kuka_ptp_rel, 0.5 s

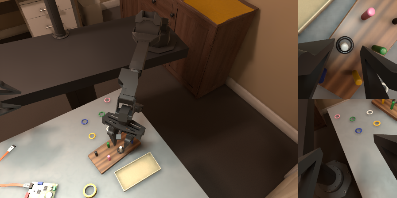R joints 19 -4 135 79 53 57, 327 -209 182, 8 86 -51, 100 -7 4, 66. L joints 37 56 44 6 61 165, 565 68 54, 21 -27 -94, -77 -64 1, 34. Camera 927 -6 761, -56 29 -77, 42 91 3

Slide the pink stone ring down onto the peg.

L: PTP_REL {A1 3.40, A2 -16.45, A3 24.24, A4 0.10, A5 -8.33, A6 0.40}
L: GRIP(44.0)
